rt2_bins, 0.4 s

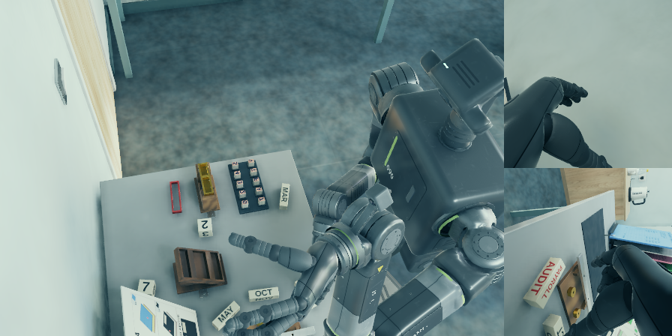R 267 66 83, 63 18 -76, -28 96 -1, 72, tips 15 -12 123, 15 105 124, 6 43 75, -10 40 66, -21 39 60. L 506 284 752, 96 -24 11, -23 -97 -8, 96, tips 15 12 123, 21 -106 124, 4 -106 125, -13 -107 122, -28 -104 102. Base. Camera 562 520 1354, -16 -54 -82, -97 23 3

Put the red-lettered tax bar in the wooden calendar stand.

0 126 129 128 128 130 128 65 128 128 128 128 128 128 128 128 128 128 128 128 128 128 128 128 128 128 128 128 128 0 128 128 128 128 128 128 128 128 128 128 128 128 128 128 128 128 128 128
